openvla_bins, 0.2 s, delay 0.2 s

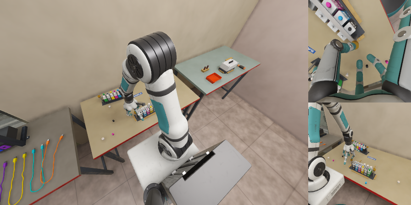R -171 71 833, 0 58 82, -88 39 -27, 40, tips 0 -28 147, 113 -37 129, 16 22 147, -16 23 147, -112 -37 129. Base. Camera 861, 0 -58 -82

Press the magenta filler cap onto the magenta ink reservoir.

98 154 121 129 119 116 65 128 128 128 128 128 128 128 128 128 128 128 128 128 128 128 128 128 128
